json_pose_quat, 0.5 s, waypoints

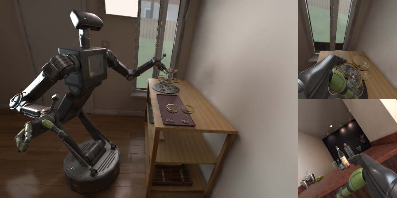R 314 -573 1031, 95 -30 -12, -23 -89 40, 96, tips 15 -12 123, 21 106 124, 4 106 125, -13 107 122, -28 104 102. L 490 682 1043, 68 30 -66, 38 -92 -3, 96, tips 15 13 123, 21 -105 124, 4 -107 125, -12 -107 122, -28 -105 102. Base. Camera 729 -840 1386, -24 88 -42, 95 30 9
{"right": {"position": [0.314, -0.573, 1.031], "rotation": [0.232, 0.747, 0.040, 0.621], "gripper": 0.096, "thumb": [0.015, -0.012, 0.123], "index": [0.021, 0.106, 0.124], "middle": [0.004, 0.106, 0.125], "ring": [-0.013, 0.107, 0.122], "little": [-0.028, 0.104, 0.102]}, "left": {"position": [0.490, 0.682, 1.043], "rotation": [0.092, -0.895, -0.174, -0.400], "gripper": 0.096, "thumb": [0.015, 0.013, 0.123], "index": [0.021, -0.105, 0.124], "middle": [0.004, -0.107, 0.125], "ring": [-0.012, -0.107, 0.122], "little": [-0.028, -0.105, 0.102]}, "base": [0.000, 0.000, 0.000]}

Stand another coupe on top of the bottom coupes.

{"right": {"position": [0.314, -0.572, 1.032]}, "left": {"position": [0.463, 0.668, 1.069], "rotation": [0.091, -0.895, -0.174, -0.400], "thumb": [0.014, 0.012, 0.123], "index": [0.021, -0.108, 0.123], "middle": [0.004, -0.107, 0.126]}, "base": [0.000, -0.001, 0.000]}
